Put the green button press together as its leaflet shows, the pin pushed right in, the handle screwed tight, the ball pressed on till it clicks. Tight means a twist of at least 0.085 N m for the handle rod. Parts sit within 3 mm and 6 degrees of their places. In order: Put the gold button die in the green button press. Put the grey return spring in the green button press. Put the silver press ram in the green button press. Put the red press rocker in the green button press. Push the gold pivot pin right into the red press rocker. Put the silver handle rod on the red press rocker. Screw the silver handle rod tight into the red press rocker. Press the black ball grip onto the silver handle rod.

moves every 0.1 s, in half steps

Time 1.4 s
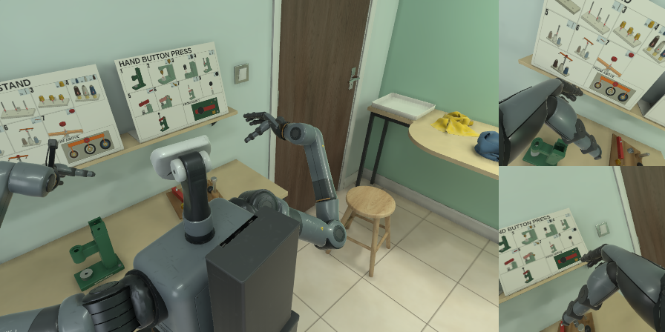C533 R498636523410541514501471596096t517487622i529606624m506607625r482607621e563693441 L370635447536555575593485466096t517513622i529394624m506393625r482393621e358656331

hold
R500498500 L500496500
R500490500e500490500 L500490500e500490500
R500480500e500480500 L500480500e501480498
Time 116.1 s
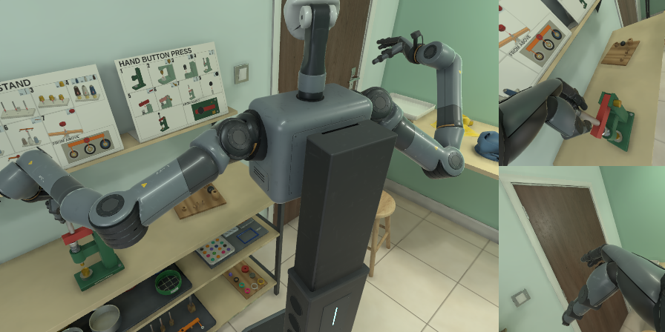C533 R619577558423541549540471587096t517487622i529606623m506607625r482607621e645634457 L360664432500600497514497401021t517472624i525435625m506435624r487460566e436610369

R501500503 L501500503502396501500e562500445
L501500503504400502500e556542468
L499498502503402503500e552584493
L499498502501400503500t500499500i500502500m500501500e540604518
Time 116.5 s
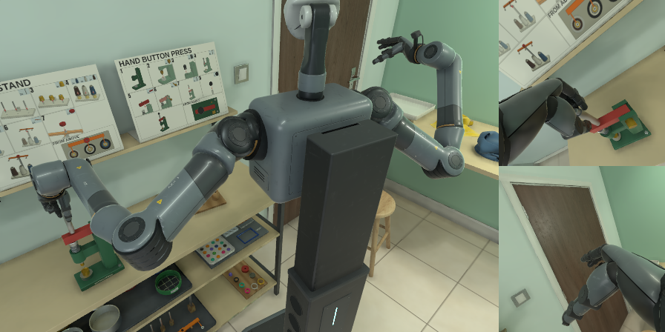C533 R619577558423541549540471587096t517487622i529606623m506607625r482607621e645634457 L360664432500600498578499437021t517472624i525435625m506435624r487460566e447618361

L498498504501396503500t500495500i499505500m500505500
L498500504499392502500i499505500
L498500504499388502500t500495500i499506500m500505500
L499500502499386502500t500495500i500501500m500505500
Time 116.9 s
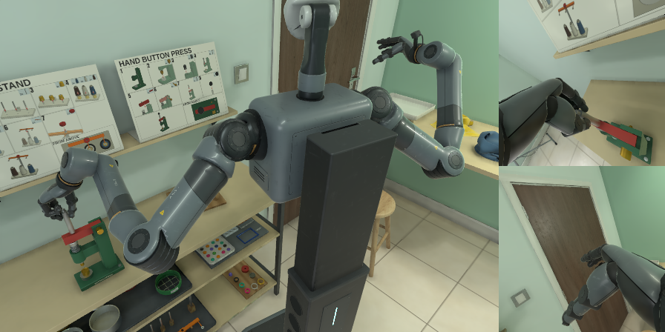C533 R619577558423541549540471587096t517487622i529606623m506607625r482607621e645634457 L360663433500600500599500513011t517467624i525440625m506440625r487460566e447631370

L498500499499386502500m500505500
L497498501498390499500t500498499i500503499m500501499
R497500501 L498498499498422499500t501491497i499508498m500503498r500500499
L500498500497466501500t502483494i499512496m500505497r500500497
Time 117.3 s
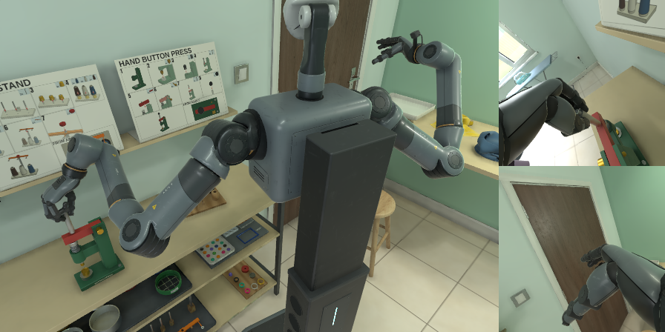C533 R619578558424541549540471587096t517487622i529606624m506607625r482607621e645634457 L360663433499600500570501571009t516466623i525441625m506442624r487460566e438638386

R501500498 L501498498497524501500t503480493i499512496m500507497
L502500496498576499500t504480493i499512496r500500497e533474432
L503500497500604500500r500500497
L503500499500612500500
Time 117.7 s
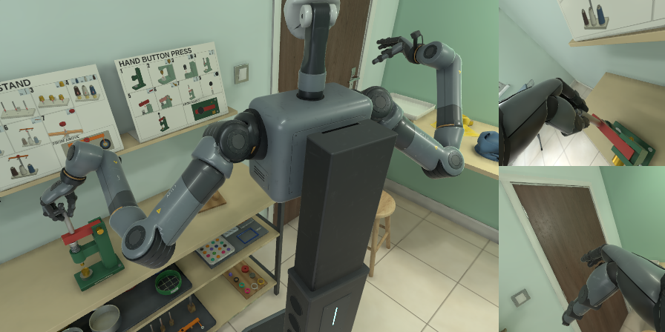C533 R619578558423541549540471587096t517487622i529606623m506607625r482607621e644634457 L360663433500600499597501523006t516465623i525440625m506443624r487460562e444634376

L500500500500612500500i499513495r500500497
R499500502 L501500503500612500500
L502500501502610501500t504482493r500499497
L501500498502608501500
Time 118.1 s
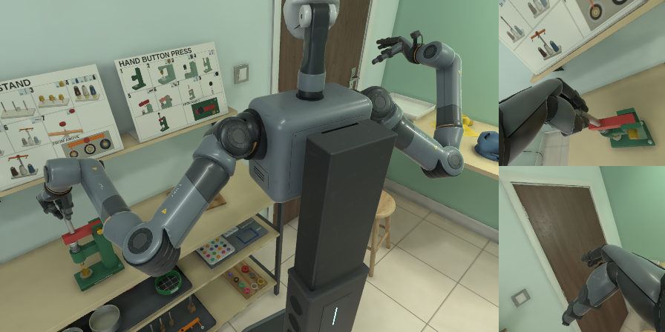C533 R619577558423541549540471587096t517487622i529606623m506607625r482607621e644634457 L360664433500600498583499444006t516465623i525441625m506443624r487459559e450626364

L501500498500606500500
L500500500500606500500r500499499
L498500504500608500500
L498500504500608500500
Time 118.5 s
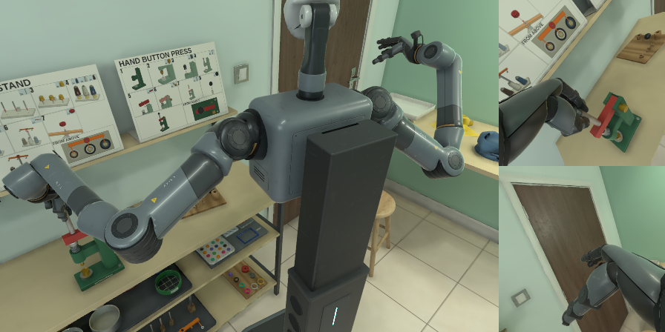C533 R619577558423541549540471587096t517487622i529606623m506607625r482607621e644634457 L360664432499600498517498401006t516465623i525441625m506444623r487458557e441619367

L501500503501610498500r500499499
L501500503500612500500
L501500503498612499500
L501500503498612499500
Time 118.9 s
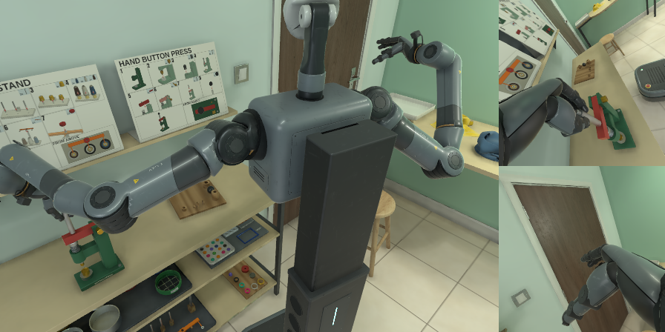C533 R619577558423541549540471587096t517487622i529606623m506607625r482607621e644634457 L360664433499600499438499421006t516466623i525441625m506444623r486457557e426614383

L501498503498586499500t502490497i499506498m500502499e454470573
L502498501497544501500t500499500i500499500m500499500
L503500499497514501500t500501500e494486508
L503500497t500501500i500498500m500498500
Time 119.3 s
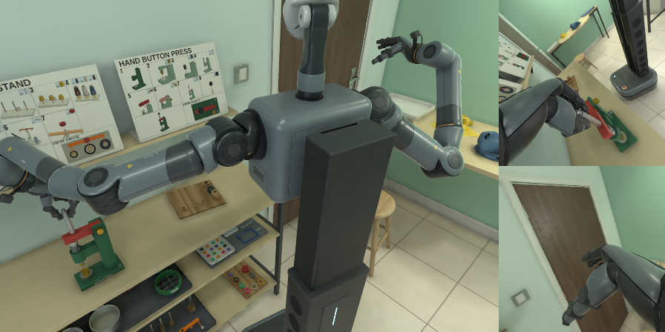C533 R619577558423541549540471587096t517487622i529606623m506607625r482607621e645634457 L360664433499600499417499444010t516468624i525440625m506443623r486457557e420610393

L502500496t500501499i500498500m500497500
Lt500501499i500497500m500497500
Lt500504500i500495500m500493501r500501504
Lr500501505
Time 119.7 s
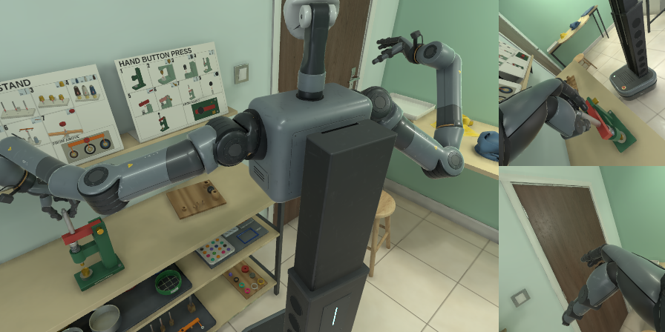C533 R619578558423541549540471587096t517487622i529606623m506607625r482607621e644634457 L360664433499600499417499444017t516471623i525436625m506438624r487458558e420609393

R500500500 L500500500500492500500m500495501r500501505
L500500500500452500500t500501500r500501505
L503500499500412500500r500501505
L503498497502394501500r500501504
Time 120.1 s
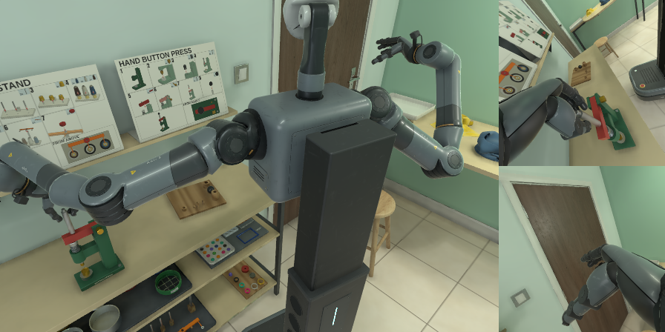C533 R619578558423541549540471587096t517487622i529606623m506607625r482607621e644634457 L360664433499600498449498414021t516472623i525434625m506435625r487460565e424610384

L502498496502388501500
L501498498502388501500r500500501
L499498502502388501500
L500500504502392501500
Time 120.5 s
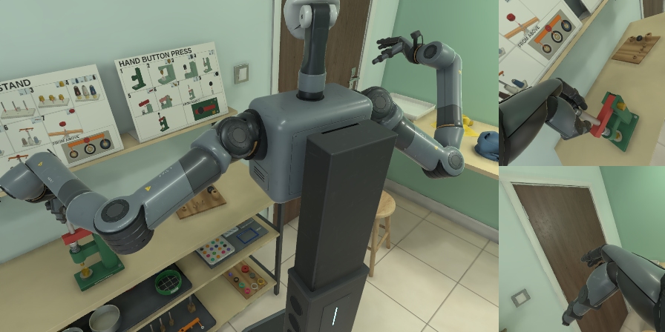C533 R619577558423541549540471587096t517487622i529606623m506607625r482607621e644634457 L360664432500600497530497405021t516472623i525434625m506435625r487460566e439611366

L501500503502398501500e558534465
L501498503504400502500e554586492
L500498504503398503500i500501500e538584508
L500500504501394503500t501496500i499505500m500505500
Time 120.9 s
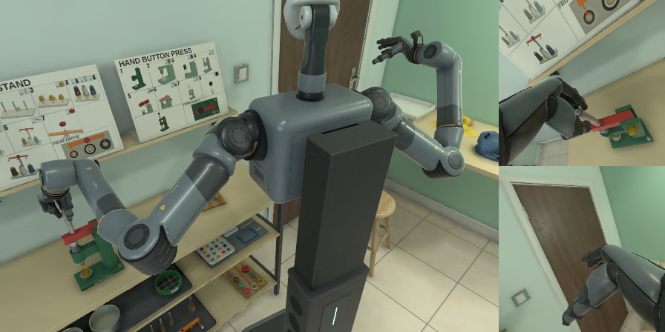C533 R619577558423541549540471587096t517487622i529606623m506607625r482607621e645634457 L360664433500600499588499452021t516472623i525435625m506435625r487460566e449622362

L498500504499392502500
L499500502500390500500t500496500i499506500m500505500
R500500500 L499500502500388500500t500496500i499506500m500505500
L497500501497386501500i499506500m500505500
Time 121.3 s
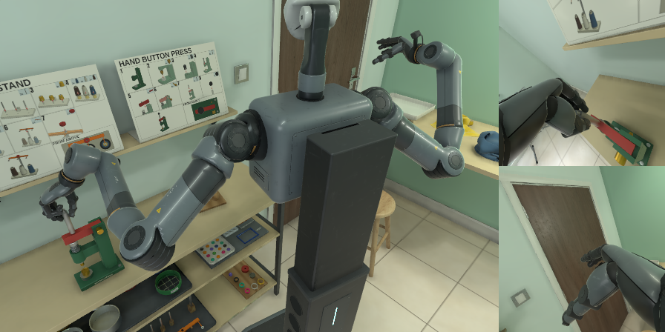C533 R619578558423541549540471587096t517487622i529606623m506607625r482607621e645634457 L360663433500600500595500532010t517468623i525442625m506440625r487460566e445631372

L497498501497388501500t500496501i500501500m500500499
L500498500497418501500t501496499i500502499m500503498e460518570
R499500502 L502498501497462501500t502488496i500505498m500506497r500500497
L501498498498520499500t503482493i499510496m500511495
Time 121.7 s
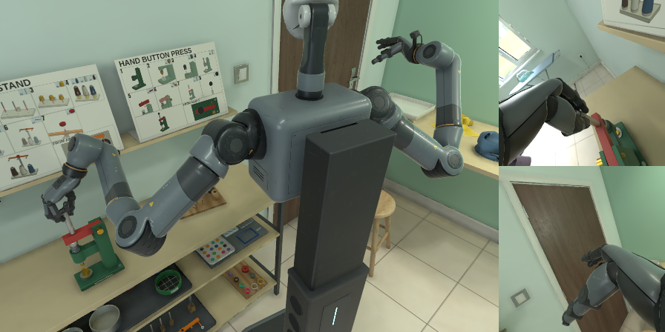C533 R619578558423541549540471587096t517487622i529606623m506607625r482607621e644634457 L360664433499600499571501571008t517466623i524443625m506441625r487460565e437636385

L502498496500572500500r500500497
L503498497500602500500t502482493i499510496m500511495r500500497e547468416
L503498497500610500500m500510496r500500497
L502498501500612500500t500482494r500500497
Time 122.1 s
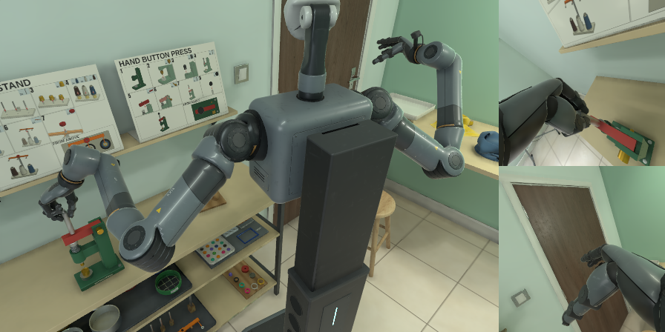C533 R619577558423541549540471587096t517487622i529606623m506607625r482607621e645635457 L360664433500600498600500504006t518465623i524444624m506442624r487460561e445630370

R499500502 L501498503502612501500r500500497e535458448
L499498502502610501500
L501498498501604503500r500499497
L499498497502602501500
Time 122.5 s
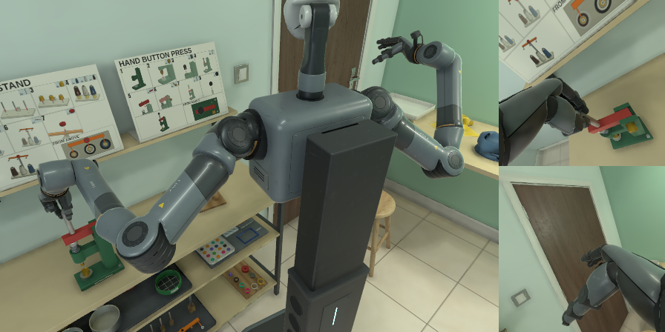C533 R619578558423541549540471587096t517487622i529606623m506607625r482607621e644634457 L361664433500600498573499431006t518465623i524444624m506442624r487459558e449621362

L496498498500602500500
L496498500502602501500t500482493i499509497r500499499
L497498501502606501500
L499498502500610500500
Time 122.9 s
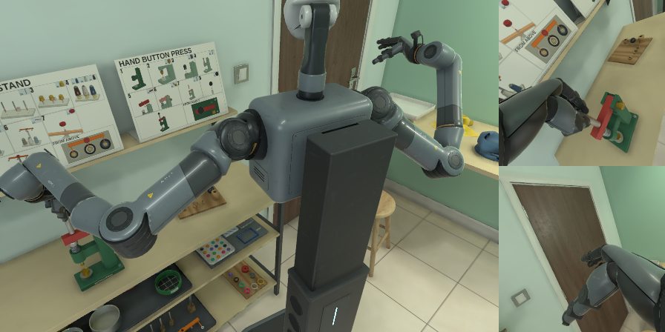C533 R619577558423541549540471587096t517487622i529606624m506607625r482607621e644634457 L360664433499600498503498400006t518465623i524444625m506442625r487458557e439616368

L499500502500612500500
L499500502499612497500
L499498502498612499500
L499498502498600499500t500488496i500506498m500506497
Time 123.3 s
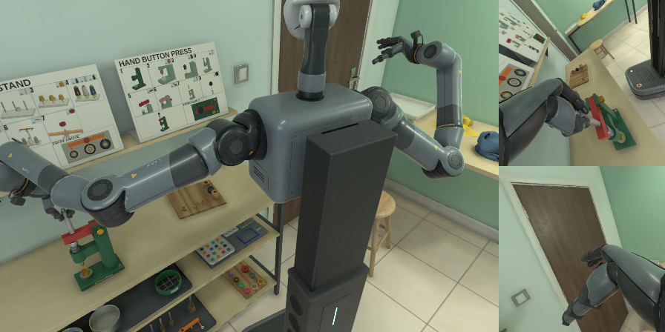C533 R619577558423541549540471587096t517487622i529606623m506607625r482607621e644634457 L360664433499600499429499430006t517466623i524444625m506442624r487458557e424612386

L499498502498560499500t500497499i500501499m500501499e469484554
L502498501500522500500t500501500i500499500m500499500
Li500499500m500498500
Lt500501500i500498500m500498500
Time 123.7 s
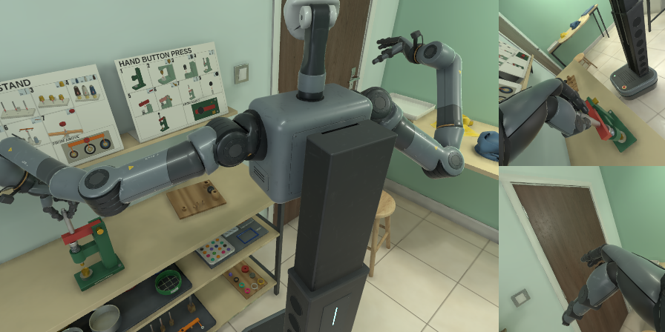C533 R619577558423541549540471587096t517487622i529606623m506607625r482607621e645634457 L360664433499600499418499443010t518468624i524443625m506440625r487458557e420611393

R500500500 Lt500501500i500497500m500497500
Lt500505500i501492500m500494500r500501502
Lt499506500r500501505
Lr500502506
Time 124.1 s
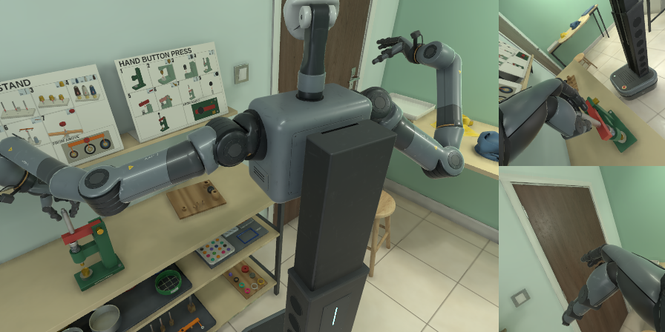C533 R619578558423541549540471587096t517487622i529606623m506607625r482607621e645634457 L360664433499600499417499444021t517473624i525436625m506435624r487459560e420610393

Lt499500500m500499500r500501506
R498500499 L499500497500466500500i500499500r500501505
L498500499500422500500r500500504
L502500496501396498500e555502407
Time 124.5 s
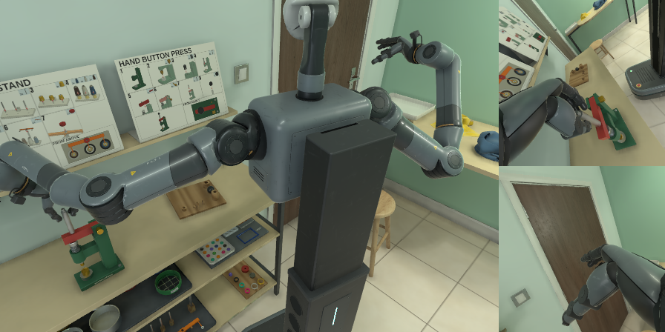C533 R619578558423541549540471587096t517487622i529606624m506607625r482607621e645635457 L360664433499600498444498417022t517472624i525435625m506434625r487460566e423611386

L504498495503388499500
L503496497502388501500
L500498500502388501500
R503500503 L500500504502392501500
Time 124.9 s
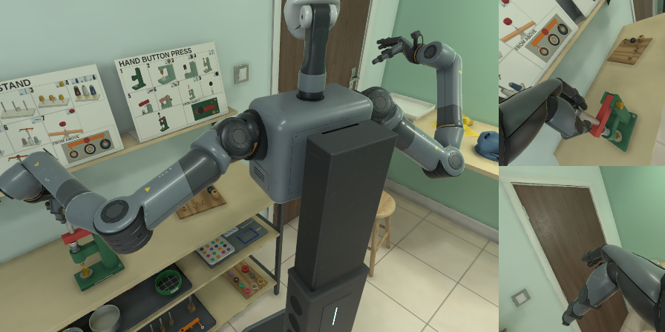C533 R619577558423541549540471587096t517487622i529606624m506607625r482607621e644634457 L360664432500600498524498403021t517472624i525434625m506434625r487460567e438612367

R501500503 L500500504502396501500e560526459
L501498503504398502500e559580487
L501498503503396503500e545588507
L500500504501392503500t500495500i500505500m500505500
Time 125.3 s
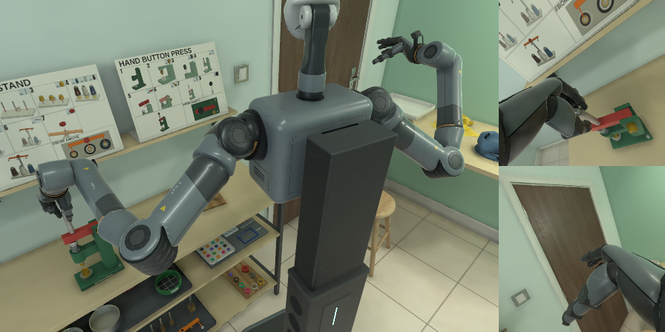C533 R619577558423541549540471587096t517487622i529606623m506607625r482607621e645634457 L360664432500600499585499448021t517472624i525434625m506434625r487460567e449623363

L498500504499390502500
L498500504500388500500t500495500i500505500m500505500
L499500502500388500500t500495500i500499500m500505500
L498500499499388502500t500495500i500498500m500501500
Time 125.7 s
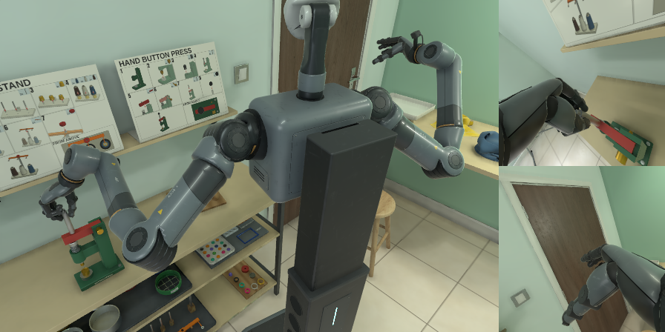C533 R619577558423541549540471587096t517487622i529606624m506607625r482607621e645634457 L360663433500600500596500528011t517466624i525438625m506440625r487460567e446632372

L498500499497388501500t500497500
L500498500497410501500t501495498i499506499m500503498r500500499e454520578
R497500501 L498498499497452501500t502487495i499510498m500506497r500500497
L499500497498506499500t503482492i499512496m500509496
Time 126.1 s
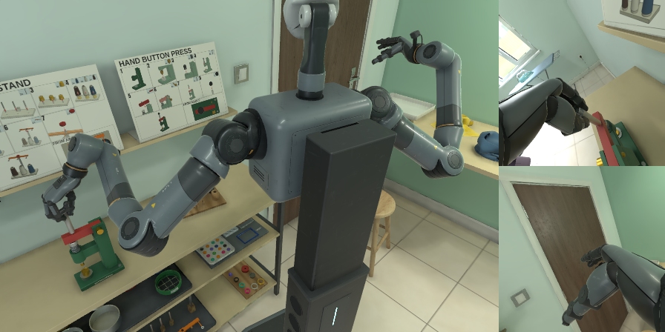C533 R619578558423541549540471587096t517487622i529606624m506607625r482607621e644634456 L360663433499600499570501571007t516465623i525439625m506443623r487460565e438637386

L500500496498562499500r500500497
L502500496500598500500t503481493i499511496r500500497e544470417
L501500498500610500500m500504499r500500497
L500500500500612500500t503482494r500500497
